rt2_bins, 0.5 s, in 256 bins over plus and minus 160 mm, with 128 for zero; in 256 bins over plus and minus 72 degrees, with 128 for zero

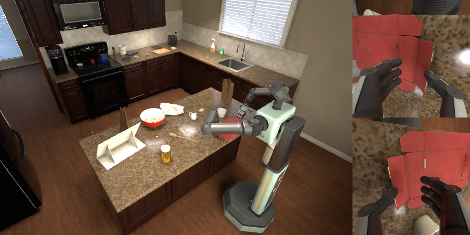R 474 -244 978, 0 40 -92, -1 92 40, 47, tips 0 -37 146, 23 27 147, 0 28 147, -23 28 146. L 468 116 978, 1 -41 -91, 0 91 -41, 46, tips 0 36 146, 23 -28 146, 0 -28 146, -23 -28 146. Base. Camera -490 1450 2303, 63 -51 -59, -63 -78 0

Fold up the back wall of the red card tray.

0 128 128 133 128 128 128 202 128 132 126 128 128 128 128 128 128 128 128 128 128 128 134 128 128 128 201 128 124 127 128 128 128 128 128 128 128 128 128 128 128 128
